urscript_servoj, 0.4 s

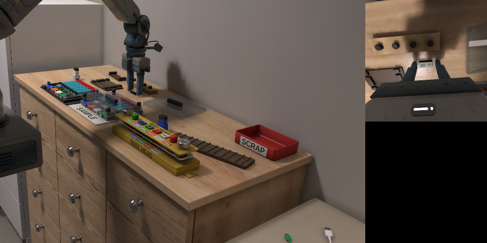R joints -21 52 -7 80 7 49 16, 643 173 916, 0 0 -100, -7 -100 0, 48. Torso joints 585. Base. Camera -175 -922 1336, 65 67 -36, 74 -67 7
servoj([-0.3626, 0.9029, -0.1199, 1.3920, 0.1234, 0.8571, 0.2742])
rq_move(144)
set_torso([0.585])
set_base([0.000, 0.000, 0.0000])

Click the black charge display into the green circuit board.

servoj([-0.3640, 0.8996, -0.1208, 1.3953, 0.1225, 0.8542, 0.2753])
rq_move(255)
